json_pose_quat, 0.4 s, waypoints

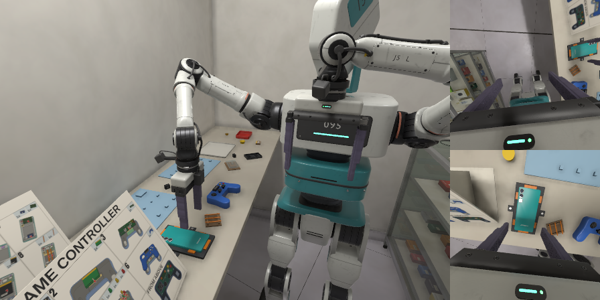R 390 -367 121, 0 0 -100, -99 -11 0, 90. L 373 -15 348, 0 0 -100, 0 -100 0, 128. Base. Camera 931 3 611, -84 -39 -38, -41 91 -1
{"right": {"position": [0.390, -0.367, 0.121], "rotation": [0.000, 0.744, -0.668, 0.002], "gripper": 0.090}, "left": {"position": [0.373, -0.015, 0.348], "rotation": [0.000, 1.000, 0.000, 0.000], "gripper": 0.128}, "base": [0.000, 0.000, 0.000]}

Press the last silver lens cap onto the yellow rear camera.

{"done": true}
